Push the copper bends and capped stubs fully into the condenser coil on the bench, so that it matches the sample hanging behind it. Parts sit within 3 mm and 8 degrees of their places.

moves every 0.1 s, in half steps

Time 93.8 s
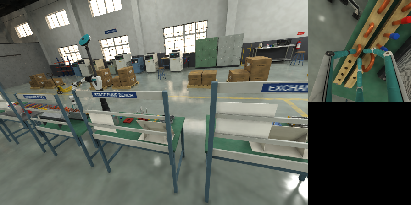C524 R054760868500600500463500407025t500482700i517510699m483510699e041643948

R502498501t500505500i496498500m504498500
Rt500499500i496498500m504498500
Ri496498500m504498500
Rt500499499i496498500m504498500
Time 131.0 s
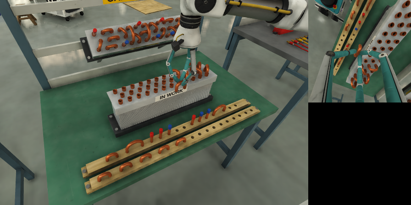C545 R527600382500600500454500589009t500482700i506504699m494504699e616538361

R448472614e425484529
R452498604
R462526582
R474542554
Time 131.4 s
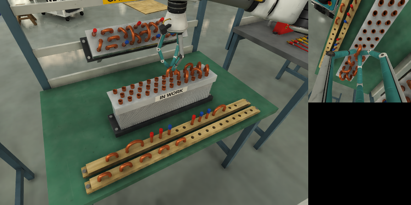C545 R520598398500600499454501589009t500482700i506504699m494504699e603536365

R487542527
R496532507
R498518501
R499508498
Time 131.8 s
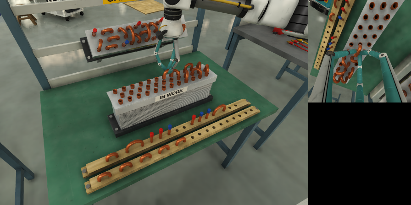C545 R517605404500600500454500589009t500482700i506504699m494504699e601539365

hold
hold
hold
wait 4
R499502496
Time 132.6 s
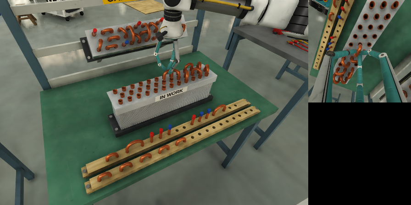C545 R517606404500600500454500589009t500482700i506504699m494504699e601539365

R499506496
R499512496
R499512498
R499512498
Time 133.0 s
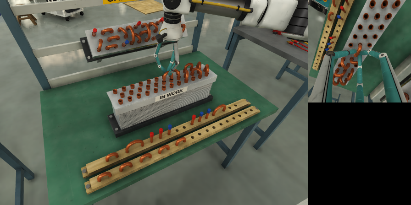C545 R517608404500600500454500589009t500482700i506504699m494504699e601540365

R499512498
R499512496
R499512496
R499510496
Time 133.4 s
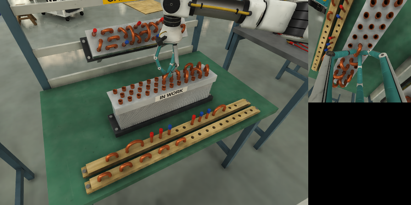C545 R517610404500600500454500589009t500482700i506504699m494504699e601541365

R499506498
hold
hold
R499500496
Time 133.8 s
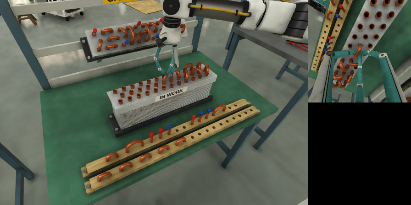C545 R517611404500600500454500589009t500482700i506504699m494504699e601542364

hold
hold
Rt500502500i499499500m501499500
Rt500501500i501500500m500500501
Rt500499500m499501500
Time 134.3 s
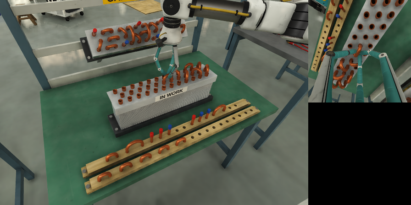C545 R517611404500600500454500589009t500481700i506504700m494504700e601542364

Rt500498500i502501500m498501500
Rt500497500i502501500m497501499
Rt500497500i503502500m497501500
Rt500497500i508504500m492504500
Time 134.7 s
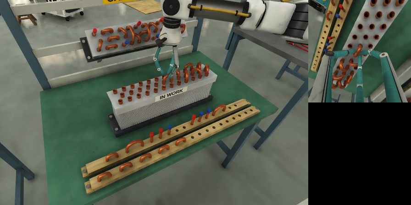C545 R517611404500600500454500589015t500478700i509506700m492506699e601542364

Rt500499500i508504500m492504500
Rt500502500
Rt500504500
R499488498
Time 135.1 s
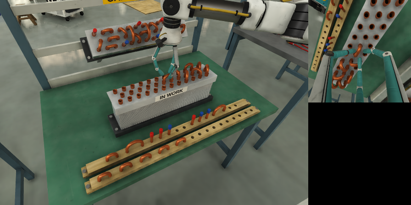C545 R517611404500600500454500589026t500479700i516510700m484510699e601542364

R499476498
R503462480t500495500i505503500m495503500
R510452451t500494500i506503500m494503500
R518460413
